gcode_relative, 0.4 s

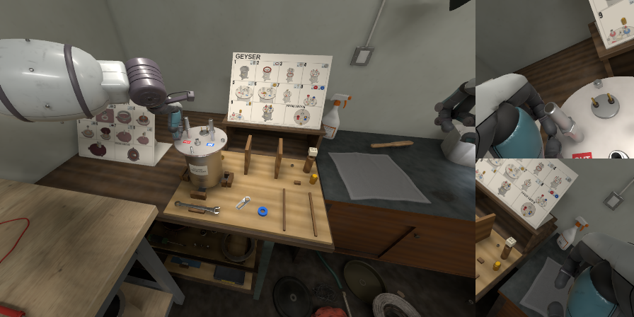R 637 -386 371, 0 1 -100, 98 19 0, 11, tips 24 36 133, 26 80 136, 9 54 93. L 735 332 227, 1 0 -100, -94 -35 0, 1, tips 25 -42 133, 27 -71 136, 9 -56 86. Base. Head 11 40. Camera 225 16 583, 76 14 -64, 19 -98 0

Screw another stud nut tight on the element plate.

T1 G91 G1 X0.0 Y0.0 Z0.0 A0.0 B0.0 C0.0 S11.2
T2 G91 G1 X0.0 Y0.0 Z0.0 A0.0 B0.0 C0.0 S0.0
T2 M100 (thumb) -5.2 -2.1 0.4
T2 M100 (index) 3.1 1.9 0.3
T2 M100 (middle) 0.0 0.1 1.2
